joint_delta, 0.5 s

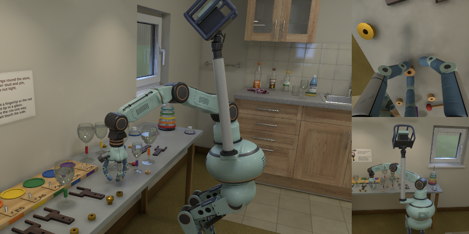R joints -63 58 49 -11 69 108, 284 604 31, -1 0 -100, 75 -66 0, 28, tips 0 -8 147, 25 14 147, -25 15 147. Torso joints 154. Base. Camera -361 1622 611, 34 -91 -24, -93 -36 4

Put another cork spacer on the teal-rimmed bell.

R527379579504535341485t500504498i500500500m507495497 B500500500
